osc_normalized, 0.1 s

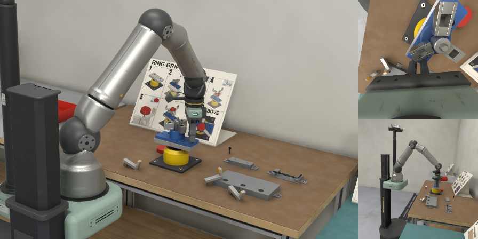R 552 -61 963, 0 0 -100, 79 62 0, 9. Base. Camera -1107 -1050 1691, 80 50 -32, 55 -84 4

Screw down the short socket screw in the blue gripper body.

[0.000, 0.000, 0.000, 0.002, 0.000, -0.328, 1.00, 0.000, 0.000, 0.000]
